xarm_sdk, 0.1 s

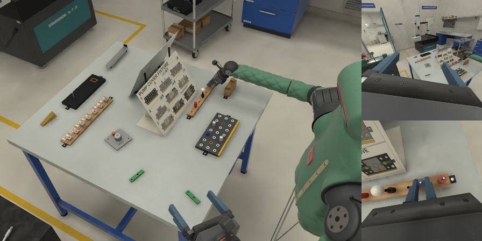R 577 -882 52, 58 -21 -79, -34 -94 0, 17. L 527 304 693, 65 -76 -7, -74 -61 -30, 110. Base. Camera 468 743 1491, 12 -66 -74, -99 -15 -3
right.set_servo_cartesian([577.1, -882.2, 52.1, 179.8, -37.8, -19.9])
right.set_gripper_position(128)
left.set_servo_cartesian([527.1, 304.0, 693.0, -103.8, -72.2, -126.1])
left.set_gripper_position(850)
base.move(0.0, 0.0, 0.0)

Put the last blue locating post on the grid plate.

right.set_servo_cartesian([568.3, -857.6, 69.9, 179.9, -37.8, -17.5])
right.set_gripper_position(1)
left.set_servo_cartesian([526.9, 304.6, 692.9, -103.6, -72.3, -126.3])
